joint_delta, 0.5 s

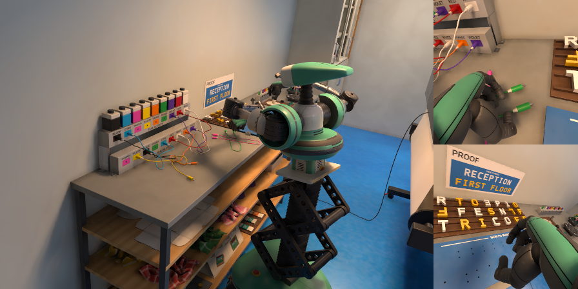R joints 136 89 -104 127 67 -76 67, 491 -342 222, 24 12 -96, 89 -42 17, 13, tips 18 27 106, 17 67 108, 6 43 74, -10 40 66, -21 39 60. L joints 100 -4 -102 80 52 -94 148, 553 -112 37, 33 -24 -91, -58 -81 0, 13, tips 17 -27 106, 17 -67 108, 6 -43 74, -10 -40 66, -21 -39 60. Torso joints 210. Base. Camera -708 1403 756, 63 -68 -39, -70 -70 9

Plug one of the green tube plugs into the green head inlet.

R501500501499501500499501t500500500i500500500m501500500r500500500l500500500 L459486524455454507462495t501497499i500502500m500500500r500500500l500500500 B500500500
